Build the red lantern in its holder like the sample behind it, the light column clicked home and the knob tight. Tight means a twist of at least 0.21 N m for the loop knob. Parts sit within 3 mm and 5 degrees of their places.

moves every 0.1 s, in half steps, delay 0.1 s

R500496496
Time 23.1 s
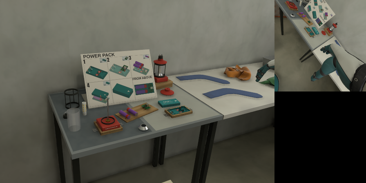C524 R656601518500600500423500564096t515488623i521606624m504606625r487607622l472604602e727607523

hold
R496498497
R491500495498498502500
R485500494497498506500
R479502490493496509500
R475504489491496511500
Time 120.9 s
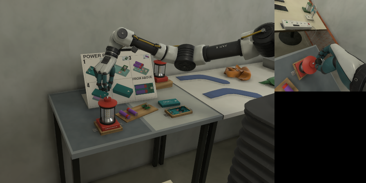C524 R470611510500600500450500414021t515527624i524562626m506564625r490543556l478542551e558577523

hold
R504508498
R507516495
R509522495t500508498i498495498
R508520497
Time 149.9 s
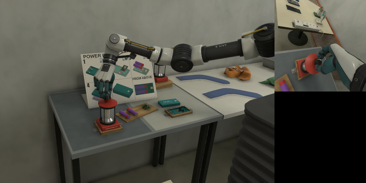C524 R470620510500600500469500405028t515525625i524567625m506568625r490541566l479539560e552575515

Ri500495500m500496500
Ri500494500m500496500
Ri499499500m500496501
Rm500496501
Rm500495500
Rt501504499i500496499m500499499
Rt501508499i500494499m500497498r500500499l500500499
R506496499500502500500t501512497i499493498m500496497r500500497l500500497
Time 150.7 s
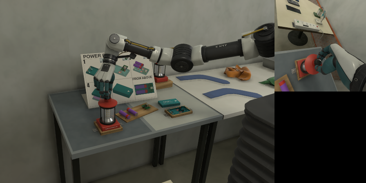C524 R470620510500600500469500405023t515524624i524562626m506561626r490541566l479539560e552575515

R506496499500516500500t501509498i499494498m500496498l501500497
R506496501502534500500r500500497
R506494501502556500500r500500497l501501498
R506494501500572500500t502510498l500500498
R504494500498584502500t502511498i499494499m499495499r500500497l500500498
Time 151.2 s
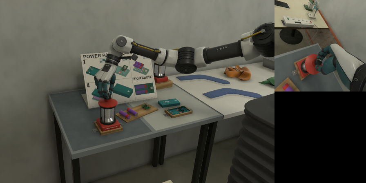C524 R471620510501600501445501416021t514525624i524561625m507561625r490540562l479540556e559580522

R504496498498586502500t502512497i499493498m499495498r500500497l500500498
R503496496500588502500l500501498
R503496496500590500500t503511498r499501497l500501498
R502496496500592500500m500495498l500501498
R502496498500598500500
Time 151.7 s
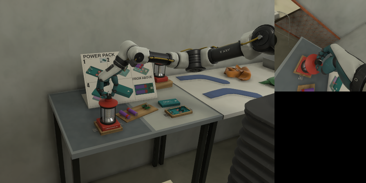C524 R471620510501600500404501473020t513526624i524561625m506561625r490541558l479540553e571584535

R502496498500602500500
R502496498502608500500t504512497r500501499l500501499
R504496498502610500500
R504496498502610500500
R504496498502610500500
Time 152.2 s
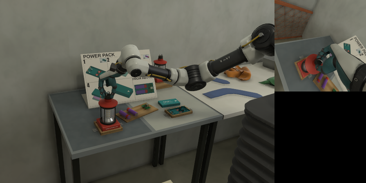C524 R471620511500600499417500556020t514526624i524561625m506561625r490542556l478542551e568598516

R503496496502610498500
R503496494502610498500
R503494494502602498500
R503496494502590498500
R503496496502574498500
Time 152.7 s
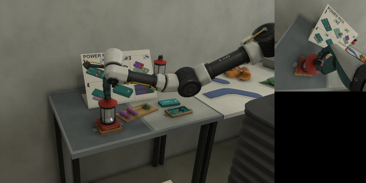C524 R471620511499600500490500600020t514526624i524561626m506561625r490542556l478542551e554592489

R505496495500554498500
R505496495500536500500
Rt504511498i498492498r500501499
hold
hold
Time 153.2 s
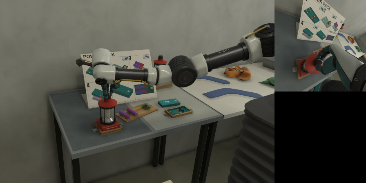C524 R471620511499600501524499597020t515526624i524561626m506561625r490542556l478542551e546577480

R503496496498498498500t502506498i499495498m500498499
R503496496498492498500t500501500i500499500m500499500
R503496496500478500500t499498500i500502500m500502500r500499500
R505496495500460500500t499496500i500504500m500504500
R506496497500440500500t500493500i500510499m500510500r500499502l500499501
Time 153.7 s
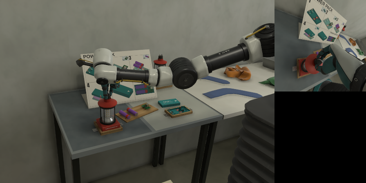C524 R471620510500600501515500599024t515525624i524564626m506563625r490542556l478542551e547580481

R504496498500424500500t500495500i499509499m500510500r500499506l500499504
R504496500500410500500t501499500i499507499m500509500r500499505l500499503
R504496502500400500500i500502500m500503500l501498505
R504496502500392500500i500499500m500499500r500500502l500500503
R502496500500388500500t500501500i500498500r500500502l500500503
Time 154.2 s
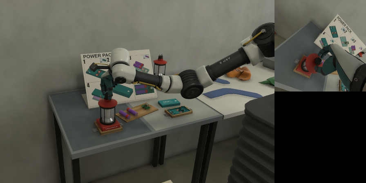C524 R471620510500600500448500586038t515521624i524574625m506574625r490541561l478540555e559597495

R502494500498390500500r500500502l500500503
R502494498498390500500r500500502l500500502
R502494498498390500500r500500502
R502496498498390500500r500500502l501500501
R502494500498396500500r500500502
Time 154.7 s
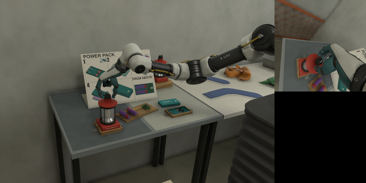C524 R471620510501600501401500510036t515521624i524572625m506572625r490541564l478540559e570594524

R502494502496406500500
R500494502496414500500l500499500
R498494502498416500500
R498494502498416500500
R500496500498418500500
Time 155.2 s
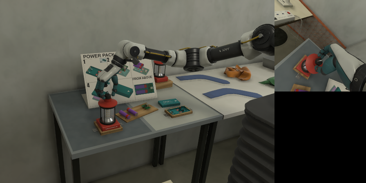C524 R471620510500600501422501438036t515521624i524572625m506572625r490540566l479539559e569582533

R502496500500420500500
R503496496500432500500
R505494495500450500500
R506496497500470500500
hold
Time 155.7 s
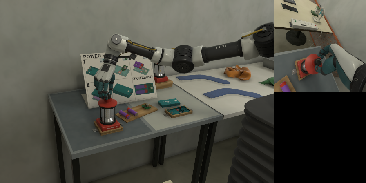C524 R470620510500600499466500406036t515521624i524572625m506572625r490541566l478539559e554576517

R506494499
hold
hold
Rt500505500i500496500m500495500
hold
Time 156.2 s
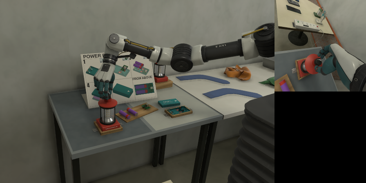C524 R471620510500600500469500405036t515521624i524572625m506572625r490541566l478539559e552575515

Ri500496500m500495500
Rt500499500i500496500m500495500
Rt500499500i500496500m500495500
Ri500496500m500495500
Ri500496500m500495500
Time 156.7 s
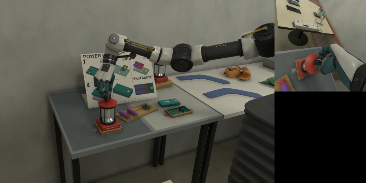C524 R470620510500600500469500405025t515524624i524565625m506563625r490541566l478539559e552575515

Ri500496500m500495500
R506496499i500496500m500500499
Ri500495500m500501499
Rt500505499i500499500m500497499
Rt501510498i499498499m500494499r500500498l500501498
Rt501510498i499498498r500500497l501500497
R506496499500516502500i499496498m500494498l501501497
R506496499500534502500r500500497l501501498
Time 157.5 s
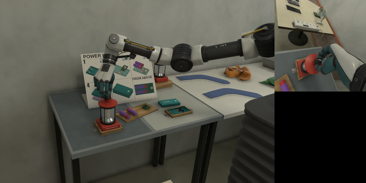C524 R470620510500600500468500405021t515525624i524562625m506560626r490540564l479539557e552575515

R506496501502558500500r500500497l501501498
R506496501500574500500t501510498i499495499l500500498
R506496497500584500500t501511498m500493497r500500497l500500498
R506496497498586502500t501512498i499494499l500500498
R503496496498588502500r500501497l500501498
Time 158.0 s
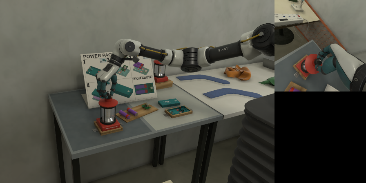C524 R471620511501600501424501435020t514525624i523561625m506560626r490540560l479540554e565581530

R503496496498590502500t502512497l500501498
R503496496500592500500
R502498498500596500500t503512497r499501498l500501499
R502498498500604500500
R502498498500608500500
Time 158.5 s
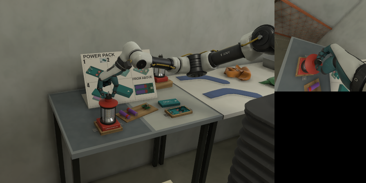C524 R471620510500600500400500505020t514526624i524561625m507560626r490542557l478542552e572588532

R502498498502610500500
R502496498502610500500
R503496496502612498500
R503496496502612498500
R503496494502612498500
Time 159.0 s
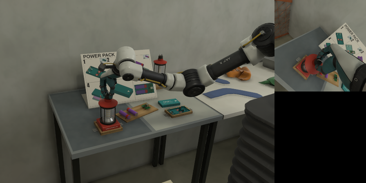C524 R471620511500600499442501582020t515526624i524561625m507560626r490542556l478542551e563599504

R503496494502602500500
R503496494502588500500
R503496496502574498500
R503496496500554498500
R503496496500536500500
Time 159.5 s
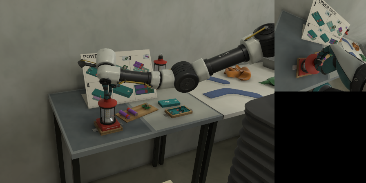C524 R471620511500600500514500599020t515526624i524561626m507560626r490542556l478542551e549584483

R505496495500516500500
hold
Rm499492496r500501500
hold
Rt502509498i499496498m499494497
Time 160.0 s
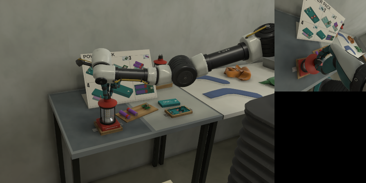C524 R471620510500600500524500597020t515526624i524561626m506560625r490542556l478542551e546577480

R504496498500498500500t501504499i500498499m500498499
R504496498500494500500t500499500i500501500m501501500r500499500
R504496498500480500500t500497500i500503500m501503500
R504498500500464500500t500495500i500505500m500505500
R504498500500442500500t499493500i500510500m500512500r500500503l500500502
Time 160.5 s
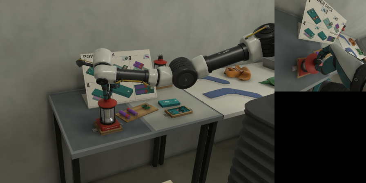C524 R471620510500600500516500599025t515524624i524565626m507563626r490542556l478542551e547579480

R504496500500426500500t500498500i500509500m499512500r500499504l501498505
R504494500500412500500i500506500m500510499l500499503
R504496502498400500500t500502500i500501500m500502500r500499506l501497504
R504496500498392500500i500498500m500498500l500498503
R504496500500390500500m500496500r500500504l501499504
